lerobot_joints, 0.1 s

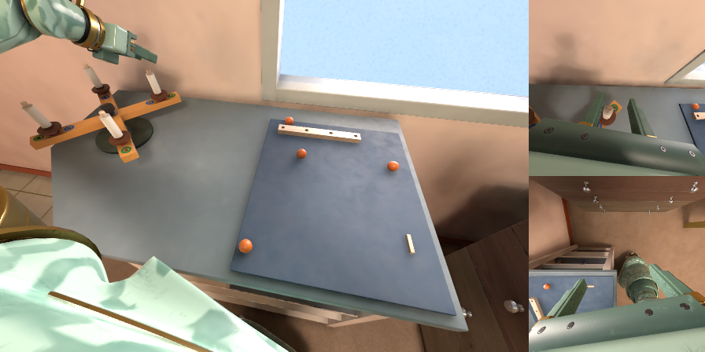R joints 153 73 -113 116 -117 137 -130, 389 -362 258, 0 0 -100, -84 -54 0, 110. L joints 93 100 -73 101 -112 57 -3, 513 593 202, 76 10 -65, 13 -99 0, 40. Torso joints 246. Base. Head 30 52. Camera 170 38 433, 53 31 -79, 50 -87 0
{"right_j1.pos": 153.0, "right_j2.pos": 73.0, "right_j3.pos": -112.8, "right_j4.pos": 116.1, "right_j5.pos": -116.6, "right_j6.pos": 136.7, "right_j7.pos": -130.3, "right_grip.pos": 100, "left_j1.pos": 92.6, "left_j2.pos": 99.9, "left_j3.pos": -72.8, "left_j4.pos": 101.5, "left_j5.pos": -111.6, "left_j6.pos": 56.8, "left_j7.pos": -2.6, "left_grip.pos": 36, "t1.pos": 246.4, "forward.pos": 0.0, "left.pos": 0.0, "turn_left.pos": 0.0, "pan.pos": 30.0, "tilt.pos": 51.9}

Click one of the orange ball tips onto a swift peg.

{"right_j1.pos": 152.9, "right_j2.pos": 73.0, "right_j3.pos": -112.8, "right_j4.pos": 116.1, "right_j5.pos": -116.6, "right_j6.pos": 136.7, "right_j7.pos": -130.3, "right_grip.pos": 100, "left_j1.pos": 92.7, "left_j2.pos": 96.6, "left_j3.pos": -67.2, "left_j4.pos": 105.4, "left_j5.pos": -116.1, "left_j6.pos": 65.8, "left_j7.pos": -1.7, "left_grip.pos": 37, "t1.pos": 246.4, "forward.pos": 0.0, "left.pos": 0.1, "turn_left.pos": 0.0, "pan.pos": 30.0, "tilt.pos": 51.9}
